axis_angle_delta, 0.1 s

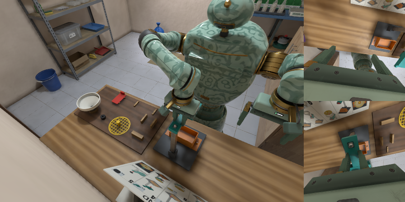R 556 21 248, 0 1 -100, 4 -100 -1, 23. L 480 264 301, 0 0 -100, 0 -100 0, 110. Base. Camera 869 161 719, -52 -45 -72, -60 80 -7

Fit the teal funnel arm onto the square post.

right position: 0.0 0.0 -0.3; rotation: -0.02 1.00 -0.03 0.4; gripper: 1.6
left position: 0.0 0.0 0.0
base: 0.0 0.0 0.0
